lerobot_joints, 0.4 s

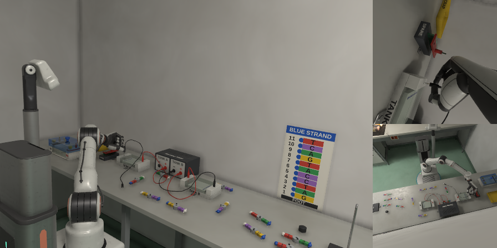R joints -51 48 62 -95 50 12, 754 518 94, 74 -52 -44, 57 82 0, 0, tips 25 53 154, 26 80 156, 9 64 89, -14 61 79, -31 60 72. Torso joints 318. Base. Camera -588 -926 720, 80 56 -21, 59 -81 7
{"j1.pos": -50.8, "j2.pos": 48.1, "j3.pos": 62.0, "j4.pos": -94.7, "j5.pos": 50.0, "j6.pos": 11.7, "grip.pos": 0, "thumb_x.pos": 24.7, "thumb_y.pos": 53.4, "thumb_z.pos": 153.9, "index_x.pos": 25.9, "index_y.pos": 79.8, "index_z.pos": 156.0, "middle_x.pos": 9.5, "middle_y.pos": 64.1, "middle_z.pos": 88.6, "ring_x.pos": -14.0, "ring_y.pos": 61.3, "ring_z.pos": 79.4, "little_x.pos": -31.3, "little_y.pos": 59.7, "little_z.pos": 72.2, "t1.pos": 318.4, "forward.pos": 0.0, "left.pos": 0.0, "turn_left.pos": 0.0}

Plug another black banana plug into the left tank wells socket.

{"j1.pos": -50.9, "j2.pos": 48.0, "j3.pos": 62.3, "j4.pos": -94.8, "j5.pos": 50.1, "j6.pos": 12.0, "grip.pos": 0, "thumb_x.pos": 26.2, "thumb_y.pos": 64.0, "thumb_z.pos": 148.7, "index_x.pos": 27.7, "index_y.pos": 69.0, "index_z.pos": 150.5, "middle_x.pos": 9.5, "middle_y.pos": 64.2, "middle_z.pos": 88.6, "ring_x.pos": -14.2, "ring_y.pos": 61.7, "ring_z.pos": 79.0, "little_x.pos": -30.8, "little_y.pos": 59.7, "little_z.pos": 72.3, "t1.pos": 318.4, "forward.pos": 0.0, "left.pos": 0.0, "turn_left.pos": 0.0}
